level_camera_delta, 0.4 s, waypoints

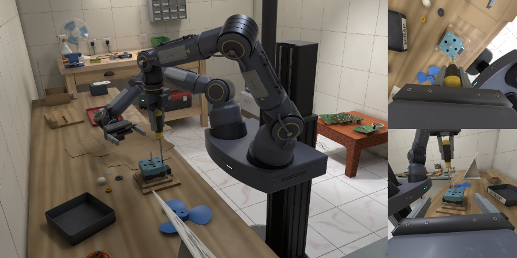R -277 509 1180, 65 7 -76, -76 0 -65, 110. L -145 410 1043, 0 100 1, 58 -1 81, 29. Base. Camera 640, -2 38 92, 100 5 0

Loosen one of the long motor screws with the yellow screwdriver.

R500500500 L500502497500420500472 B500500500
